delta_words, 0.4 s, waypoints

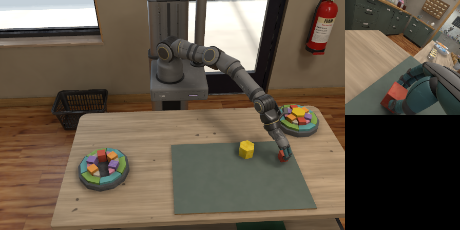R 433 930 834, 28 96 0, 20 -6 -98, 26, tips 13 19 104, 20 58 106, 6 58 106. Base. Camera 974, -1 66 76, 100 1 0

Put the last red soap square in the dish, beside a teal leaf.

R left 26 up 51 near 3 tipaway 0 close 15t501513497i499494499m500493498 B500499500
